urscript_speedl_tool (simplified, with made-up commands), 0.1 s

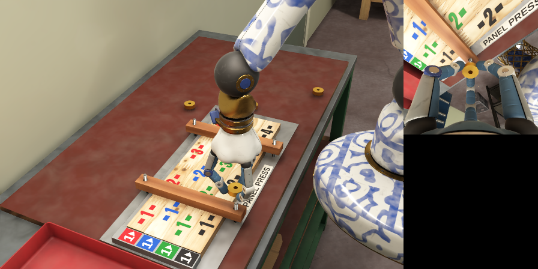R 47 612 676, 1 100 0, 99 -1 -12, 26, tips 0 -22 146, 18 10 146, -18 10 146. Base. Camera 722, -2 58 81, 100 3 0

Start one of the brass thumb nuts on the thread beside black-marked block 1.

speedl(in_tool([0.011, 0.004, 0.081, 0.00, 0.01, -0.42]), a=5)
rq_move(235)
set_thumb([0.000, 0.000, 0.000])
set_index([0.000, 0.000, 0.000])
set_middle([0.000, 0.000, 0.000])
set_base([0.000, 0.000, 0.00])
